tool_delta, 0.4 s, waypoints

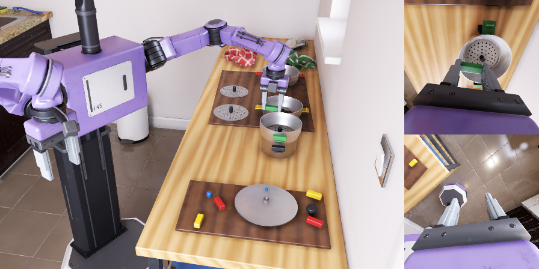R -305 514 713, 0 100 0, -59 0 -81, 60. L 264 693 1341, 1 100 0, 95 -1 -31, 47. Base. Camera 871, 0 52 85, 100 0 0

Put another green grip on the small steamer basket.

R500500500 L582525518500500487490 B500500500
